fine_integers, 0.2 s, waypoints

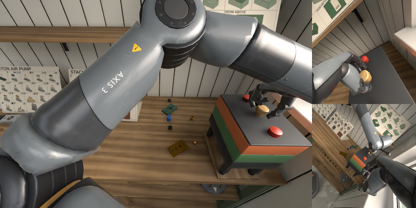R 291 -320 439, 0 0 -100, 77 64 1, 24, tips 16 26 124, 25 67 124, 6 67 125, -13 40 66. L 576 -119 315, 0 -1 -100, -74 -68 0, 42, tips 17 -17 123, 26 -76 125, 6 -76 124, -13 -40 67. Base. Head 30 42. Camera 123 41 618, 64 37 -67, 50 -87 0
29066,-32020,43902,13325,28415,79,2409,1644,2648,12370,2538,6733,12432,560,6682,12461,-1312,4032,6632,57614,-11894,31549,28731,-12613,108,4235,1717,-1707,12312,2621,-7619,12461,560,-7566,12431,-1311,-4032,6673,0,0,0,5223,7327

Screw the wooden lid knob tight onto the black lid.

29054,-31953,43901,13324,28419,94,2399,1655,2578,12372,2535,6802,12433,560,6646,12472,-1316,4032,6642,57546,-11956,31732,29471,-11137,79,4248,1722,-1660,12314,2584,-7630,12458,560,-7572,12427,-1336,-4075,6620,1,3,-2,5216,7328
